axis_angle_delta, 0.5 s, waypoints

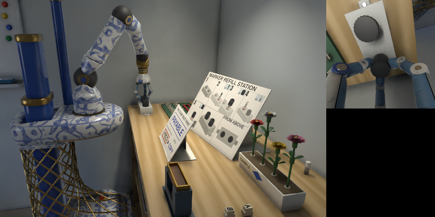R 367 235 75, 1 0 -100, -68 73 -1, 31, tips 0 -24 146, 21 13 146, -20 10 146. Base. Camera 198 -1239 488, 18 93 -31, 98 -19 0

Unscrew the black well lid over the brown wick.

position: -0.3 -0.2 0.1; rotation: -0.02 0.00 1.00 63.3; gripper: 1.6; thumb: 0.0 1.7 -0.7; index: -1.8 -1.7 -1.1; middle: 2.2 -0.7 -1.1
base: 0.0 0.0 0.0
